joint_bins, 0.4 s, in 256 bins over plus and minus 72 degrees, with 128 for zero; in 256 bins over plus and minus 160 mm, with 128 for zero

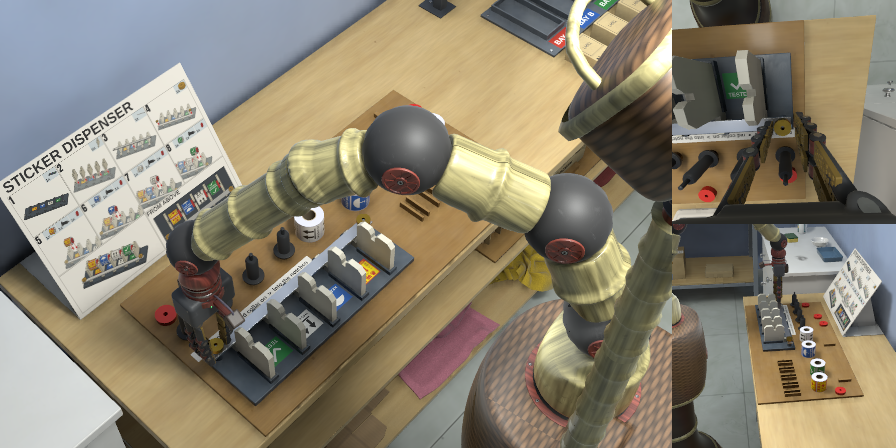R joints -26 25 32 80 0 43 33, 587 275 72, 0 0 -100, 12 99 0, 35. Torso joints 249. Base. Camera -101 821 1492, 38 -49 -79, -80 -60 -1

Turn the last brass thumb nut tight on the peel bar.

128 128 128 128 128 128 50 65 128 128 128 128
